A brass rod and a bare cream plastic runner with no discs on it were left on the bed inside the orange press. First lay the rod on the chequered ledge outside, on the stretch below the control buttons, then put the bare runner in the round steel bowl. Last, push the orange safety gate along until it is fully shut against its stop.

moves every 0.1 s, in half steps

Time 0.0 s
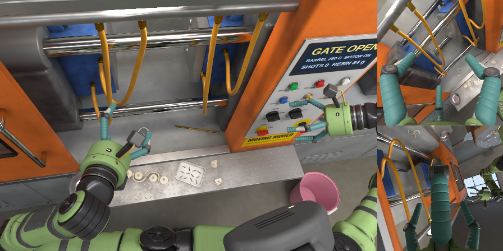C562 R584667340418556512497517402102e662691304 L475645323514538591597514480102e422675266

hold
R500502500 L500502500
R500508500e500508500 L500508500e500508500
R500518500e500518500 L500518500e500518500
R500530500e500530500 L500530500e501530498
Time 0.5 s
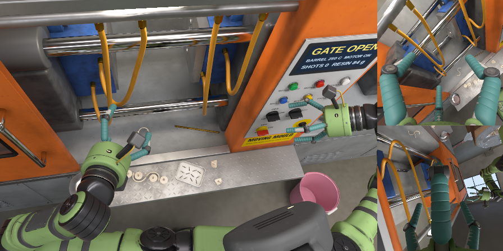C562 R584669340418556512497517402102e662692304 L475646323514538591597514480102e422677266

R500540500e500540500 L500540500e501540498
R500550500e500550500 L500550500e500550500
R500560500e501558498 L500560500e501560506
R500568500e502564494 L500568500e500570510
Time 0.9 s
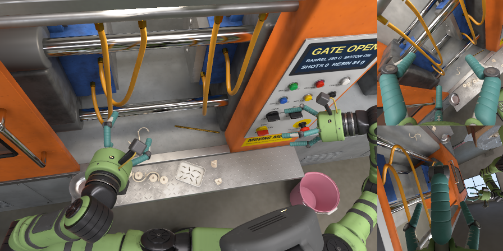C562 R584678340418556512497517402102e662700304 L475655323514538591597514480102e422684266

R500562500e501558496 L500562500e501564508
R500552500e501550498 L499554502e501554506
R500552500e501550498 L500552500e500552503
R500552500e500552500 L500552500e500550500
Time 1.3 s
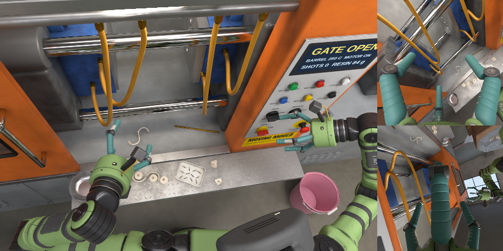C562 R584687340418556512497517402102e662709304 L475664323514538591597514480102e422694268

R500550500e500552500 L500550500e500550497
R500548500e499550502 L500548500e500548497
R500548500e499548502 L500548500e500548497
R500550500e500548500 L500548500e500548500
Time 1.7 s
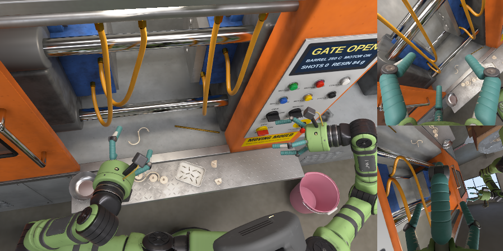C562 R584695340418556512497517402102e662717304 L475673323514538591597514480102e422703267

R500550500e500548500 L500550500e500550500
R500550500e500550500 L500550500e500550500
R500550500e500550500 L500550500e500550500
R500550500e500550500 L500550500e500550500
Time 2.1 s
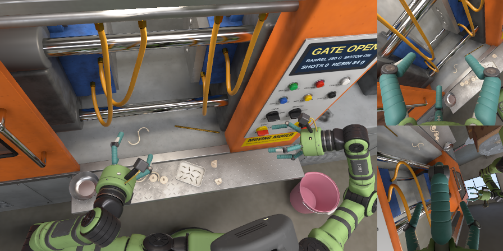C562 R584704340418556512497517402102e662725304 L475681323514538591597514480102e422711267

R500550500e500550500 L500550500e500550500
R500550500e500550500 L500550500e500550500
R500550500e500550500 L500550500e500550500
R500548500e499548502 L500548500e500548497
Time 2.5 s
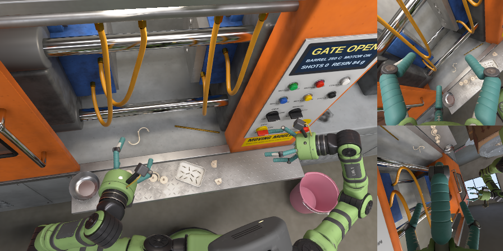C562 R584712340418556512497517402102e662734304 L475689323514538591597514480102e422719267

R500548500e499548502 L500548500e500548497
R500546500e499548502 L500546500e500546497
R500546500e499546502 L500546500e500546497
R500546500e500548500 L500548500e500548500
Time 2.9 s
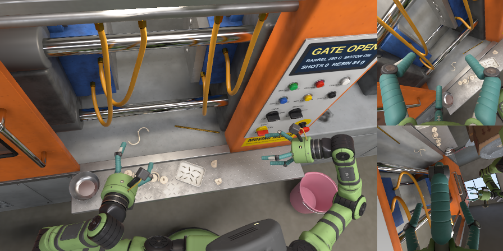C562 R584719340418556512497517402102e662742304 L475696323514538591597514480102e422727267

R500548500e500548500 L500548500e499548502
R500548500e500548500 L500548500e500548503
R500548500e500546500 L500546500e500546500
R500546500e500546500 L500546500e500546497
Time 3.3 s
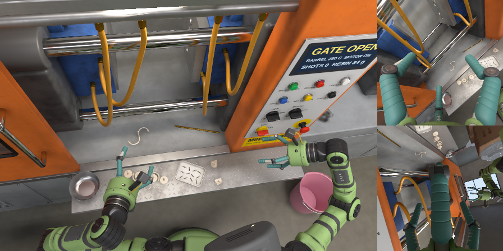C562 R584728340418556512497517402102e662750304 L475705323514538591597514480102e422735267

R500546500e500546500 L500546500e500546500
R500544500e500544500 L500546500e500546500
R500544500e500544500 L500544500e500544500
R500540500e500542503 L500540500e499538494
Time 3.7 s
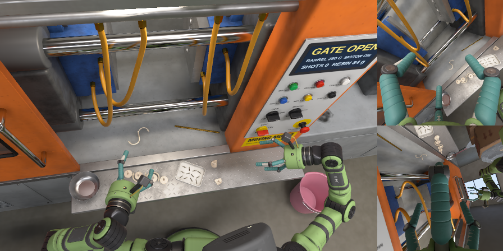C562 R584735340418556512497517402102e662757304 L475712323514538591597514480102e422742267

R500532500e498536506 L500532500e500530487
R500522500e498526506 L500520500e499518489
R500510500 Le499508492
hold
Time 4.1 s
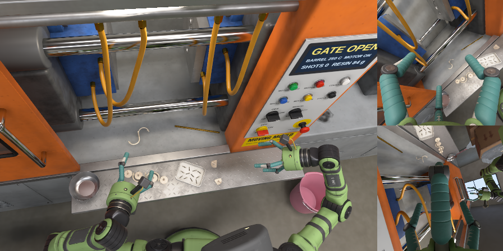C562 R584738340418556512497517402102e662762305 L475715323514538591597514480102e422746265

hold
hold
R499510504 L500502500
R498522509
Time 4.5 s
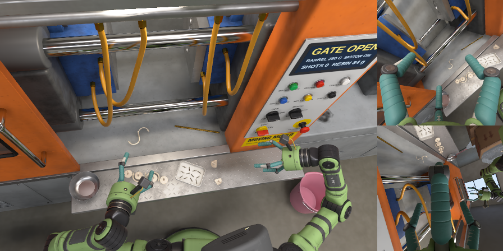C562 R584739341418556512497517402102e662762305 L475715323514538591597514480102e422746265

R492546519
R489568530
R481594543504500495500
R473612553509502489500
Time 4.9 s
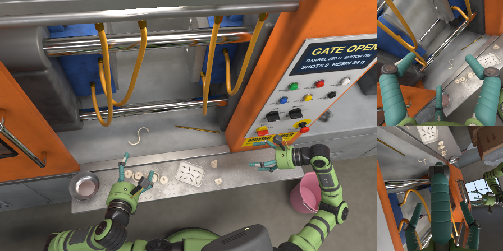C562 R582750346419557513497518402102e661767303 L475716323514538591597514480102e422746266

R465624559518502478500
R460626563525504472500
R456624565529504467500
R453622565530506465497
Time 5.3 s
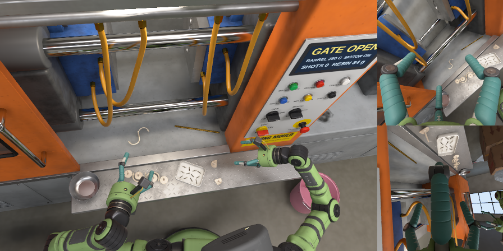C562 R575771356429567522500531405102e658774305 L475716323514538591597514480102e422746266

R449618570530506465500
R447614573530506465500
R443610577530506465500
R442606582530504465500
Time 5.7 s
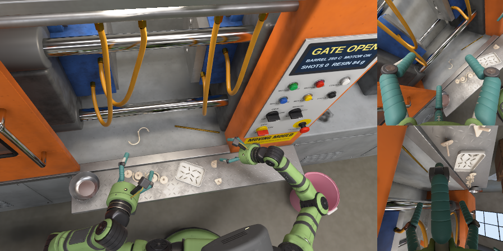C562 R568788367442574534504544410099e650779310 L475716323514538591597514480102e422746265

R441600586532504464500
R440596591532506464500
R438588596533506462500
R436582602532506464497
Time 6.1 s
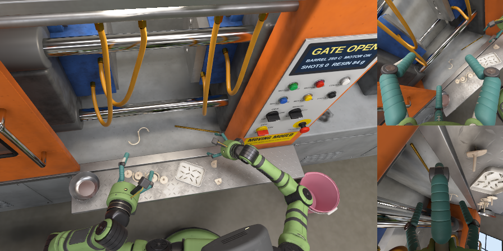C562 R557806383461578549513558419099e637783317 L475716323514538591597514480102e422746265

R437572608532506464500
R440562611529504467500
R447548604526504474500
R455536592517502483500
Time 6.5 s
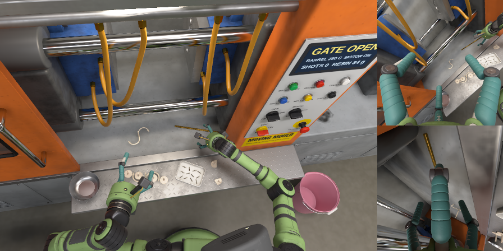C562 R548816401476575561523566428096e619783324 L475716323514538591597514480102e422746265

R467522571510502490500
R478512549
R490504528
hold
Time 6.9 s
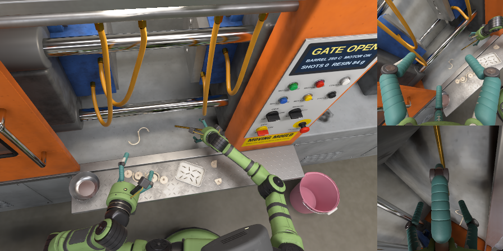C562 R544819409478574563525567430096e609781326 L475716323514538591597514480102e422746266

hold
R500498503
hold
hold
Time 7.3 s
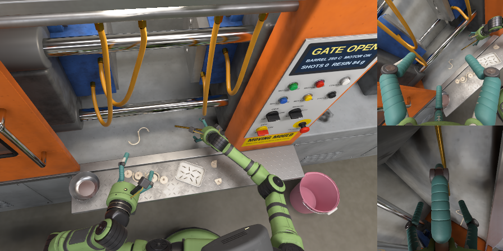C562 R544819409478574563525567430096e609781327 L475716323514538591597514480102e422746266

R497502507
R492506517502500501495
R485516534502502501500
R480524548502502501495
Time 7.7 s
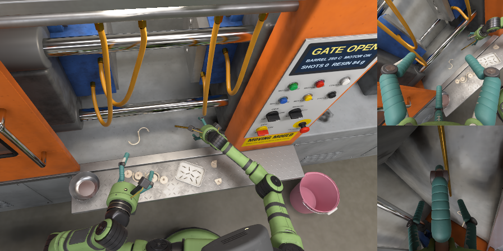C562 R543820413478574564524567430089e606780327 L475716323514538591597514480102e422746266

R479534552502502501500
R480538548502502501500
R484536536
R489532527
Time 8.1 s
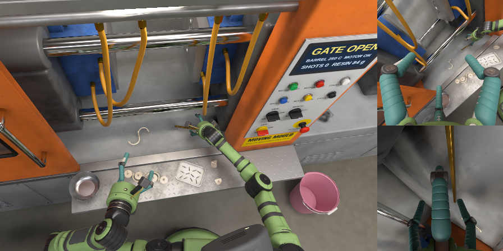C562 R540825420478574564523568430089e594778327 L475716323514538591597514480102e422746266

R492526517
R496524512
R495520506
R497516503
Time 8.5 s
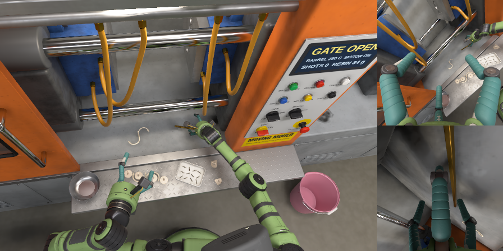C562 R539830422478573564523568430089e588776327 L475716323514538591597514480102e422746266

R499510502
hold
hold
hold
R500504500
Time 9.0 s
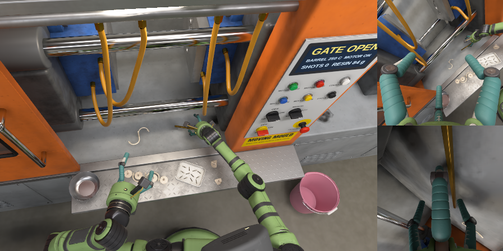C562 R539831422478573565523568430089e586776326 L475716323514538591597514480102e422746266

R500506500
R500508500
hold
hold
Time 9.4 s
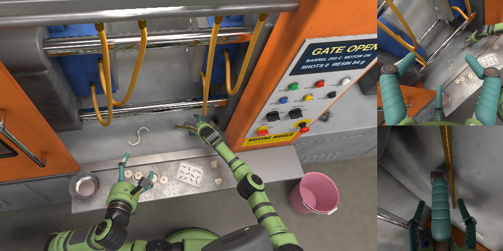C562 R539831422478573565523568431089e586776326 L475716323514538591597514480102e422746266

hold
R506508487500500500460
R510512475500500500460
R510514472500500500460
R509516479500500500460
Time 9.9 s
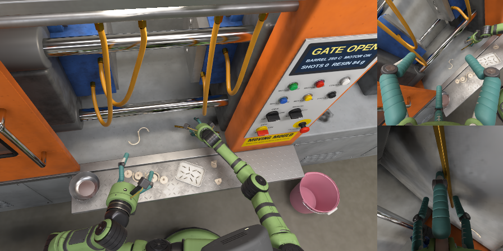C562 R539831419478573565523569431055e592779326 L475716323514538591597514480102e422746266

R511516493500500500466
R504514498500500500478
R503510500
R501506498498498499500
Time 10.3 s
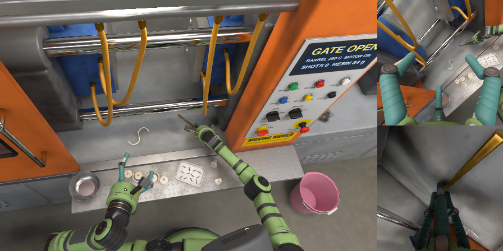C562 R540833418478572566523569432018e594781326 L475716323514538591597514480102e422746266

R501508498497486500500
R501508498497472500500
R503508500498462499500
R503508500498460499500
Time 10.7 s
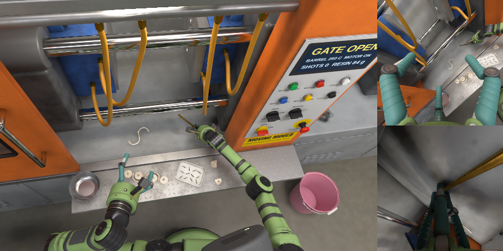C562 R540833418470573562531569434016e596781326 L475715323514538591597514480102e422746266

R502508501500470500500
hold
hold
R500508503500498500484
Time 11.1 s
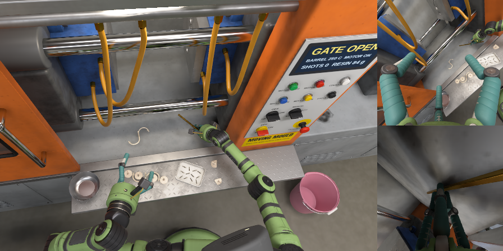C562 R540833418462573558539569439016e598780327 L475715323514538591597514480102e422746266

hold
R499506502
hold
hold
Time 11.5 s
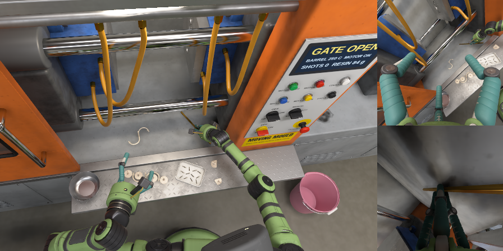C562 R540833418462572558539569439011e598781327 L475716323514538591597514480102e422746266

hold
R500504500
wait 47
R500498500
R501486498
R503470497
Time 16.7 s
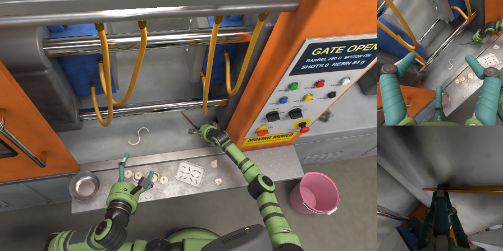C562 R540833418462573557540569439010e598781327 L475716323514538591597514480102e422746266

R505446494
R508432486
R513424480e553490504
R516432477e549494503
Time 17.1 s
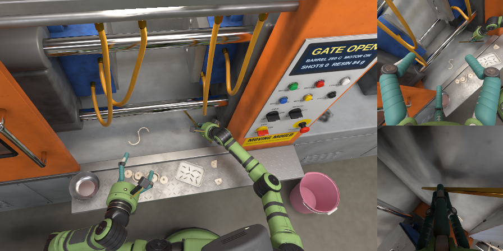C562 R541824416463573557540569439010e605779328 L475716323514538591597514480102e422746266

R515446481
R510466488
hold
hold
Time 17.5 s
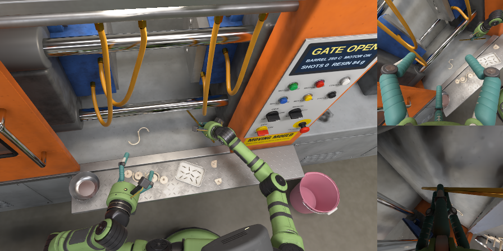C562 R543817413462573557540569439010e610778328 L475716323514538591597514480102e422746266

hold
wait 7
R496494492
R492486481500498500500
R484474462500496500500
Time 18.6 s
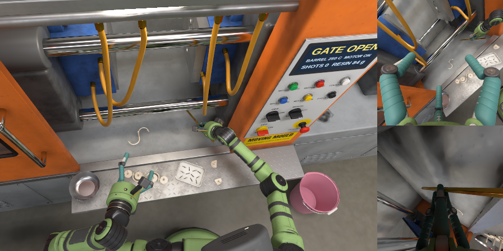C562 R543816413462573557540569439010e611778328 L475716323514538591597514480102e422746266

R479462440500490500500
R481452418500478500500
R492448398500466500500
R512450386500456500500
